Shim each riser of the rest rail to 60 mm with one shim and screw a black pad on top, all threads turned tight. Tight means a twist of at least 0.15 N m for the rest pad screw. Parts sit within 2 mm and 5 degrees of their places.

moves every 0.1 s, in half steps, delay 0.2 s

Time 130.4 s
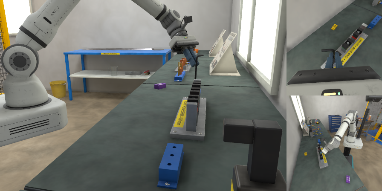C515 R551536492534576445416500446006e453447495

R497544578556498538500
R495548580556496538500
R493548579556496538500
R493548579556496538500
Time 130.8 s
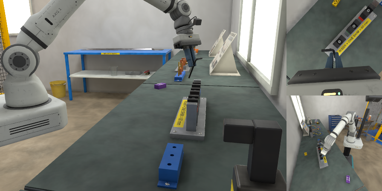C515 R550541506515595474416499445006e458451494

R493546579557498540500
R493544579557496540500
R493546579555496541500
R492556577555498541500
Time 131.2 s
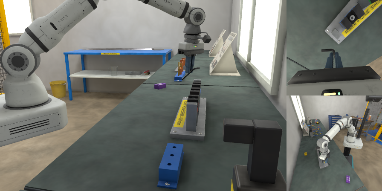C515 R549550522490599512418499443006e469462492

R493568572553498539500
R495582557542498532500
R495586541531498522500
R496572522518500514500
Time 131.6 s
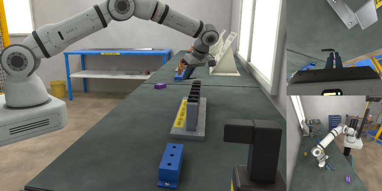C515 R548560537465582546419499441006e482483491

R498552509
R500530500
R498520501
R499512498
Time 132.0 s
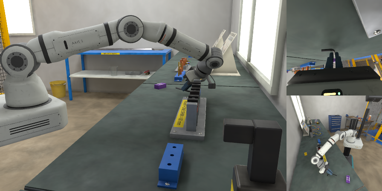C515 R548574543457570557420499440006e488500492

R500508500500500500516
hold
hold
hold
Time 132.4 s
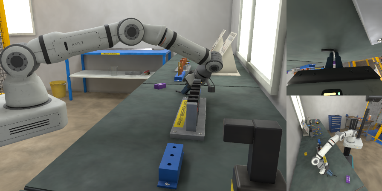C515 R548577543457570557420499440006e488502492

hold
hold
R498502499
hold
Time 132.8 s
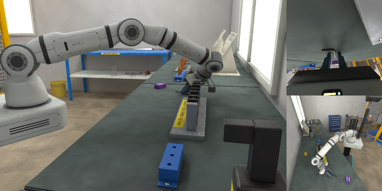C515 R548577543457570557420500440022e488502492

hold
R498486499
R498466499498500499540
R499434498492500494540
R501414498484500488540
R503404497479500483537
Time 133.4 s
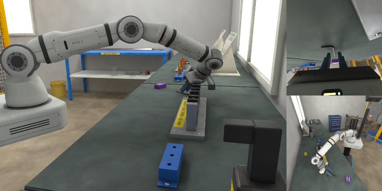C515 R548573543457571557420499441028e488500492

R503410497478500481500
R503430497481500485500
R501454498487502489500
R501478498
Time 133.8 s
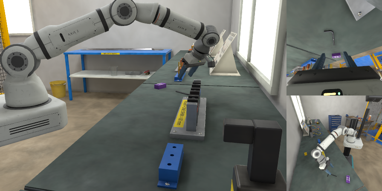C515 R548556542466582546420500441064e482484493

hold
hold
R500500500
hold
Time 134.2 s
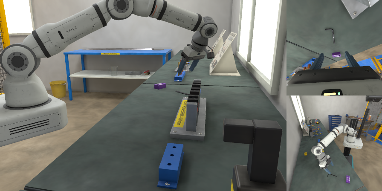C515 R549551542469585543419500441070e479479494

hold
hold
hold
hold
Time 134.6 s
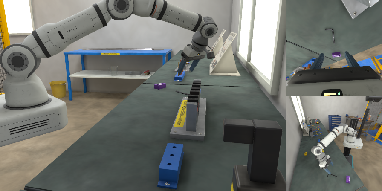C515 R549551542469585543419500441070e479479494

hold
hold
hold
hold
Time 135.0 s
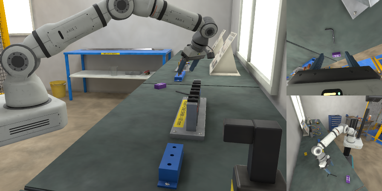C515 R549551542469585543419500441070e479479494

done
